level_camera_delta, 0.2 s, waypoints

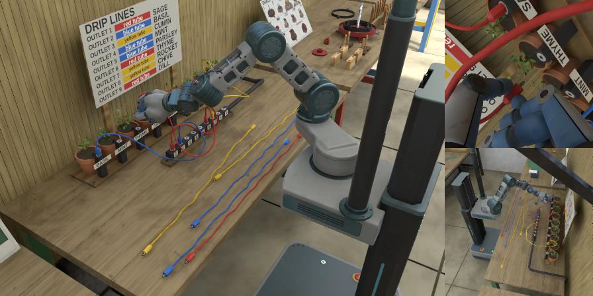R -295 735 1253, -74 48 48, -50 8 -86, 4, tips 0 -24 159, -17 0 123, 0 -1 148, 23 0 94. Base. Camera 916, -1 58 82, 100 1 0

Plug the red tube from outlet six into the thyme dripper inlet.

R488523508499500501496t500518491i494500490m500489493r501500505 B500500500
